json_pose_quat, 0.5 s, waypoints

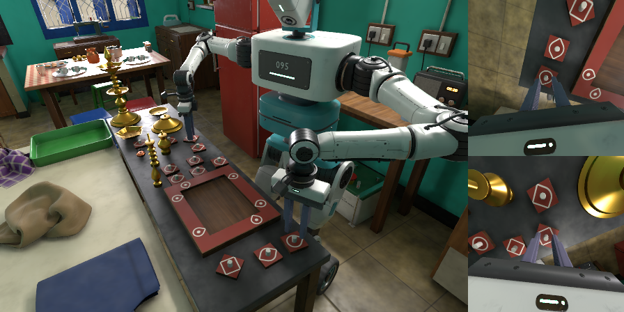R 257 -405 26, 0 0 -100, -75 -67 0, 30. L 421 271 54, 0 0 -100, 21 -98 0, 30. Base. Camera 885 550 634, -57 -62 -55, -71 70 -5
{"right": {"position": [0.257, -0.405, 0.026], "rotation": [0.001, -0.913, 0.408, 0.000], "gripper": 0.030}, "left": {"position": [0.421, 0.271, 0.054], "rotation": [0.001, -0.995, -0.105, 0.001], "gripper": 0.030}, "base": [0.000, 0.000, 0.000]}

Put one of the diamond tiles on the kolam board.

{"right": {"position": [0.257, -0.406, 0.027], "rotation": [0.000, -0.915, 0.404, 0.000], "gripper": 0.008}}
